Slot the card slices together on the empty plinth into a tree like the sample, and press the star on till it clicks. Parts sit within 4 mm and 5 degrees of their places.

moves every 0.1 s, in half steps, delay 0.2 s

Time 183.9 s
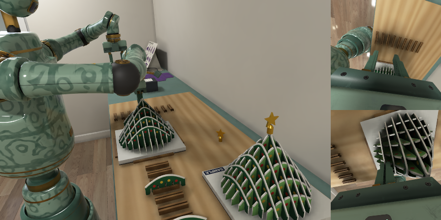C522 R467586467500600500525500403012e467534394 L437552526501600500597499524040e383514572

R499476497
R498454495
R500436491
R504426481
R508426465e504460468
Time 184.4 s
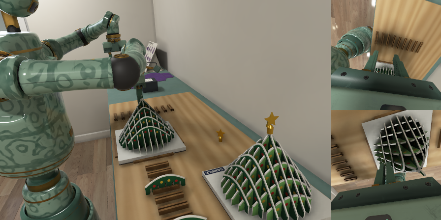C522 R467575465501600500525500403005e468528393 L437552526501600500597499524040e383514572

R512436447
R517448429
R520460415502500501500
R525476404
R527490396
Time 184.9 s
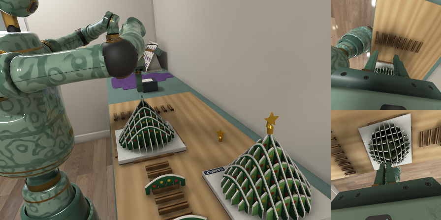C522 R471561450501600501525501403005e468519378 L437552526501600500597499524040e383514572

R526500393
R524508392
R527516391
R528522394
R525524395
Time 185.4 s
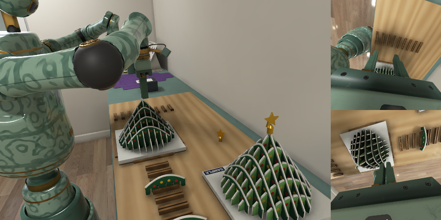C522 R478561421501600501525501403005e462519350 L437552526501600500597499524040e383514572

R524526396
R526530397
R525532399497500501519
R526532397
R525534399
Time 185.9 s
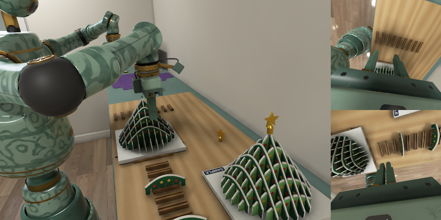C522 R486569392500600500525500403024e450522329 L437551526501600500597499524040e383514572

R525536399
R524538401
R526540402
R525544404
R524548405
